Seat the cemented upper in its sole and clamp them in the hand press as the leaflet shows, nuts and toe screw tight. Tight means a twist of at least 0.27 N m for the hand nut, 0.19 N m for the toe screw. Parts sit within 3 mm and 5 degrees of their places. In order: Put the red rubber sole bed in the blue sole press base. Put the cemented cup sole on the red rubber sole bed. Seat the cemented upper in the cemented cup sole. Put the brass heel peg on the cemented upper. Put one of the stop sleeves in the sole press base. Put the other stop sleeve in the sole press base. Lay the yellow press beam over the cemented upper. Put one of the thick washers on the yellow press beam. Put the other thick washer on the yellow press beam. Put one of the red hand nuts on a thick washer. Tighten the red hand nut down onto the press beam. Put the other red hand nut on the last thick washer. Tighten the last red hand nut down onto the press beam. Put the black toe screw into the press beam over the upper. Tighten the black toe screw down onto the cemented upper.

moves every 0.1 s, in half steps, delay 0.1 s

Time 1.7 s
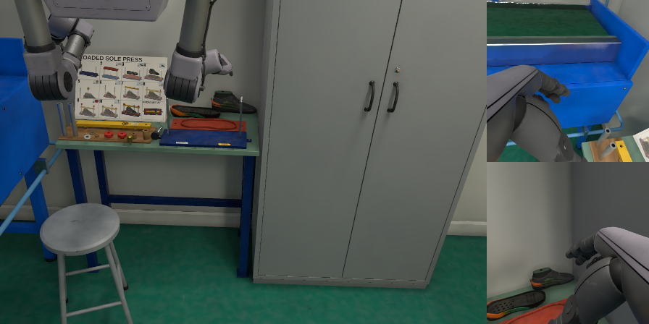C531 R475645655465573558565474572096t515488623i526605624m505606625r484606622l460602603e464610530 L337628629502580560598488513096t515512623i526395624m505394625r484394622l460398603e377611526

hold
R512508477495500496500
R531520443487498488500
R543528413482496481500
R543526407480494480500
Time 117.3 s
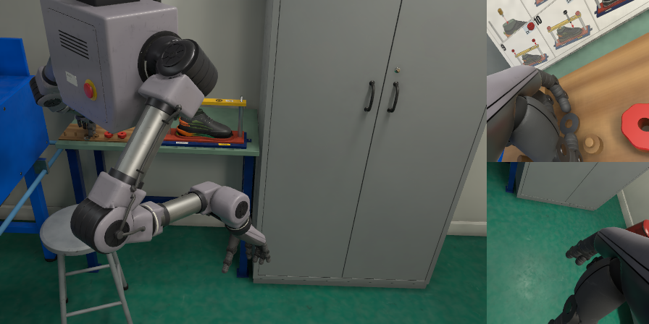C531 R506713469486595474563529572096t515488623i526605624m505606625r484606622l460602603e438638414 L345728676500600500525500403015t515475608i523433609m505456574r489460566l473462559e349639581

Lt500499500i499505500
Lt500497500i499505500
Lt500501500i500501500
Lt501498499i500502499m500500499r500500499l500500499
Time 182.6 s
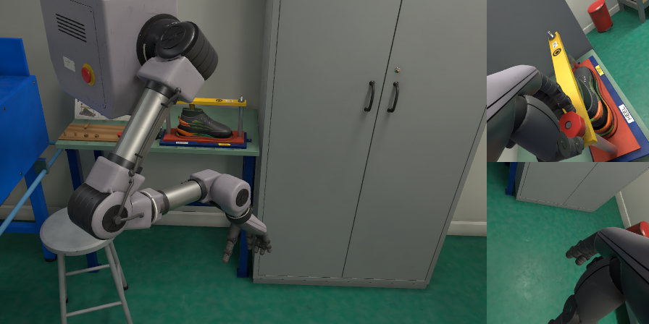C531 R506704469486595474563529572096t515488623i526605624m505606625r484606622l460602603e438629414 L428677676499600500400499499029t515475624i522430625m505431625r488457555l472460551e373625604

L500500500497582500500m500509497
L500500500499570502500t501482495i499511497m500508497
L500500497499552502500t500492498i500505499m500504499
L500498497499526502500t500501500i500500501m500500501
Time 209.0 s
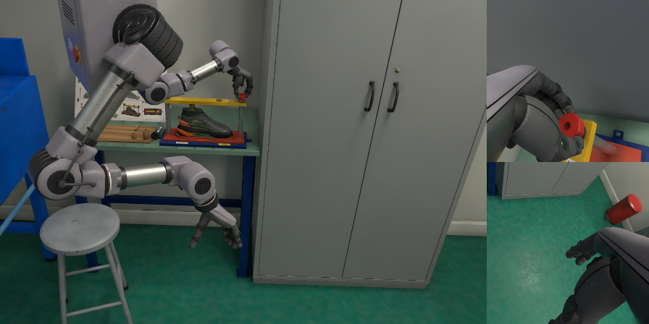C531 R487704479480595478580529552096t515488623i526605624m505606625r484606622l460602603e406629444 L506676675499600500418500442028t515475624i522432625m505431625r488458557l473461552e428645608

L497502500498614499500t501481495i499508498m500510497
L499502502498616499500l500499499
L499502502497614500500t501481495
L499502502497614500500
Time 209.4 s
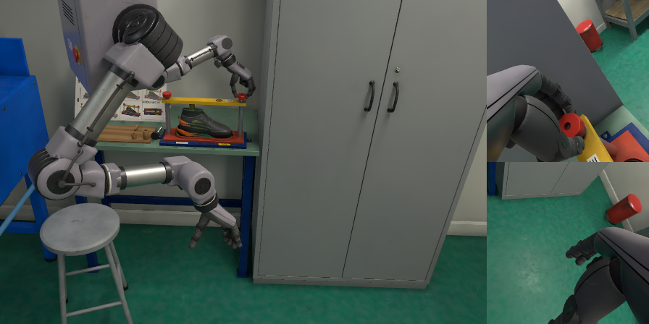C531 R486704479480595478580529552096t515488623i526605624m505606625r484606622l460602603e406629444 L506676675499600501402499519028t516475624i522432625m505431625r488457556l472460551e424638625

L499502502498598499500
L502502501498580499500
L502502501500562500500t500479494
L502502501499558502500t500483496i500507499m500508498
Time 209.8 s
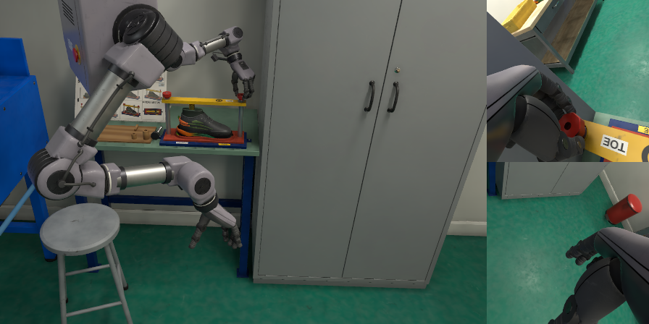C531 R486704479480595478580529552096t515488623i526605624m505606625r484606622l460602603e406629444 L505676675500600500432500574028t516475624i522432625m505432625r488457556l472460551e439623634

L501500498499540502500t500494498i500503499m500503499
L501500498500518500500t500501500i500501500m500500499
Lt499501500i500500499m500499500
Li500499500
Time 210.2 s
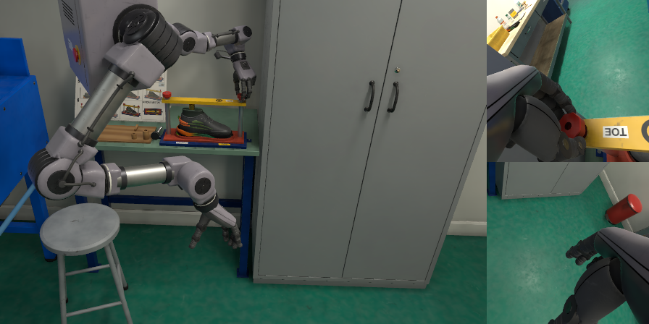C531 R487704479480595478580529552096t515488623i526605624m505606625r484606622l460602603e406629444 L505676675500600500451500587031t517477624i522431625m505431624r488457556l472460551e450610637

L502500501502482501500t499500500i500499500m500499500
L501500498500462500500t499502500i500497500m500497500
L498502496500448500500t499506500i501493500m500494500r500501502l500501502
L500502497500446500500t499507500i501493500m500494500r500501505l501502505
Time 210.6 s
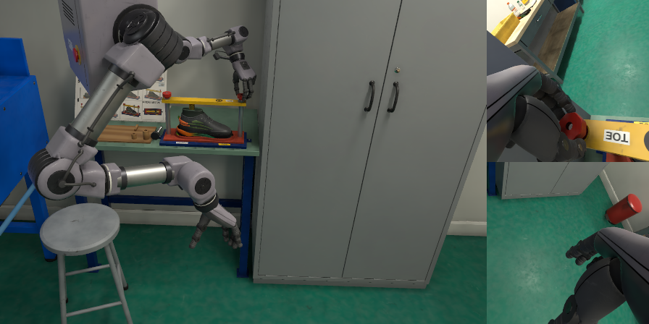C531 R487704479480595478580529552096t515488623i526605624m505606625r484606622l460602603e406629444 L506676675500600500437500578035t516479624i523429625m505428625r488457556l472460551e445617635

L501502498500430500500t499504500m500496500r500501506l501503506
L500502500498408499500r500501505l500502505
L497502498498390499500r500501505l500500504
L500500497498384499500r500501504
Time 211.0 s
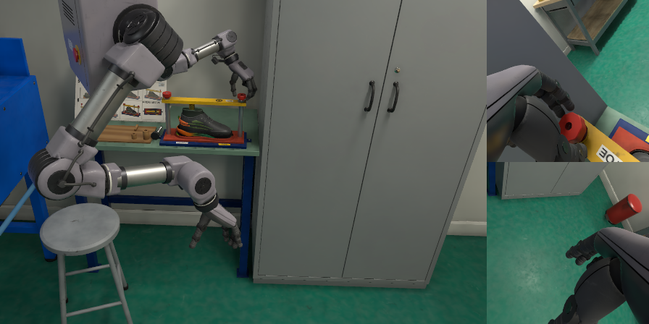C531 R487704479480595478580529552096t515488623i526605624m505606625r484606622l460602603e406629444 L506676675499600500406499533046t515484624i523423625m505423625r489459562l473463557e431632630

L504500498501386498500l500500502
L506500499501384498500
L503500500501386498500
L503500500502386501500
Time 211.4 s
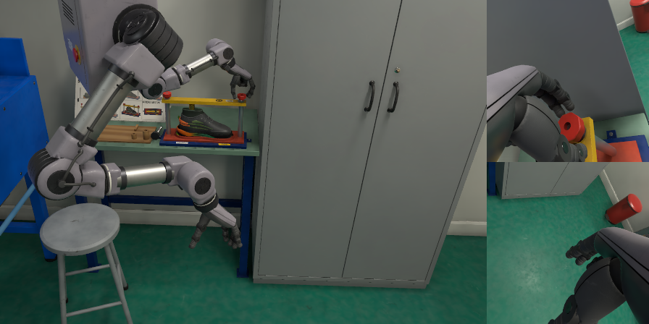C531 R487704479480595478580529552096t515488623i526605624m505606625r484606622l460602603e406629444 L506676675500600499411500455046t515484624i523423625m505423625r489460566l473463559e424643616

L502502501502384501500t500496500i500503500m500503500
L504502501503384502500t500493500i499506500m500507500
L503500500503414502500t500490500i499509500m500509500
L503498500503454502500t500496500i500504500m500504500
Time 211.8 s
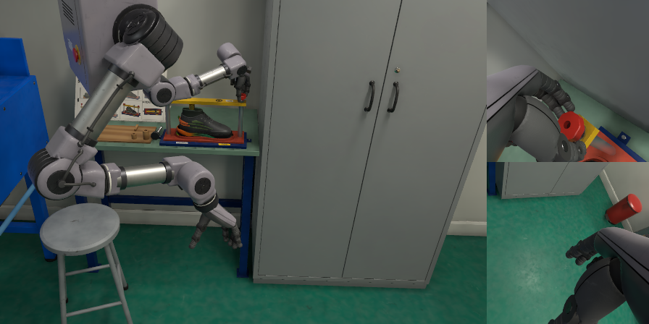C531 R487704479480595478580529552096t515488623i526605624m505606625r484606622l460602603e406629444 L506676675501600499470500405037t515479624i523427625m505428625r489460566l473463559e434645603

Lt500497500i500504500m500499500
Lt500494499m500504499
L500500500t501479494i499509498m500511496r500500498l500500498
L500500500499528502500i499510497r500500497
